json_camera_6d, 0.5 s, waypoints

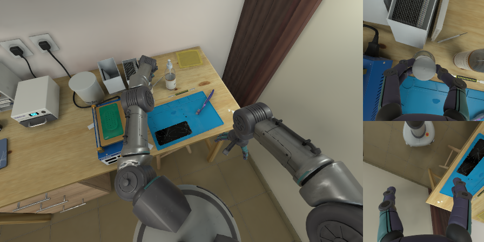R 155 83 499, 0 51 86, -77 -54 32, 83, tips 0 -50 96, 8 49 97, -8 49 97. L -182 -209 825, -25 13 96, 85 -44 28, 27, tips 0 21 96, 8 -17 97, -8 -18 97. Camera 761, 0 -51 -86
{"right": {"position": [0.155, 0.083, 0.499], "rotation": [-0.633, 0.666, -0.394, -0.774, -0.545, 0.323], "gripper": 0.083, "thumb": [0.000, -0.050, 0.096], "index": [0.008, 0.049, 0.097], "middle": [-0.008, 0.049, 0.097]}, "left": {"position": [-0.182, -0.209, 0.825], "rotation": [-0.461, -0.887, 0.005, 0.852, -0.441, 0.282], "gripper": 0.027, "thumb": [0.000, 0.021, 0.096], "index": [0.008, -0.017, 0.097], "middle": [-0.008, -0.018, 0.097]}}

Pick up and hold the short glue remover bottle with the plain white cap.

{"right": {"position": [0.155, 0.083, 0.499], "rotation": [-0.633, 0.666, -0.394, -0.774, -0.545, 0.323], "gripper": 0.083, "thumb": [0.000, -0.050, 0.096], "index": [0.008, 0.049, 0.097], "middle": [-0.008, 0.049, 0.097]}, "left": {"position": [-0.127, -0.199, 0.856], "rotation": [-0.146, -0.985, 0.095, 0.987, -0.139, 0.083], "gripper": 0.012, "thumb": [0.000, -0.001, 0.086], "index": [0.008, 0.001, 0.090], "middle": [-0.008, 0.001, 0.090]}}
